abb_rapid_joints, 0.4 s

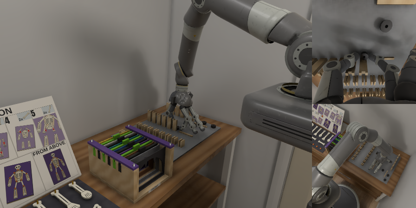R joints -3 62 -21 91 28 45 121, 617 -98 33, -4 10 -99, -99 -11 3, 27, tips 0 -27 176, 30 125 157, 0 23 178, -30 125 157. Torso joints 884. Base. Camera -159 740 559, 70 -62 -35, -65 -76 4
MoveAbsJ [-2.9,62.1,-20.8,91.1,28.3,45.0,120.5], vmax, fine, tool0;
g_MoveTo 26.7;
Set_thumb [0.0,-26.8,175.9];
Set_index [30.3,124.9,156.9];
Set_middle [0.0,23.3,178.0];
Set_ring [-30.3,124.6,156.9];
Set_torso [884.3];
Set_base [0.0,0.0,0.0];

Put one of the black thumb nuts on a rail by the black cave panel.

MoveAbsJ [-3.0,62.5,-21.0,90.8,27.9,45.7,120.7], vmax, fine, tool0;
g_MoveTo 7.5;
Set_thumb [0.0,-20.2,176.2];
Set_index [30.3,124.9,157.1];
Set_middle [0.0,18.3,178.0];
Set_ring [-30.3,124.9,156.6];
Set_base [-0.1,0.0,0.0];
